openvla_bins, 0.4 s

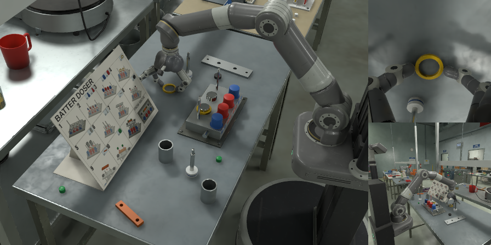R -60 -143 1867, -3 72 69, -91 -31 28, 52, tips 0 -40 163, 30 124 157, 0 36 163, -30 122 159. Base. Camera 2017, 3 -72 -69

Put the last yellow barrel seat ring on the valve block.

128 129 129 128 128 128 77 128 127 132 128 126 130 128 124 128 128 127 129 128 128 128
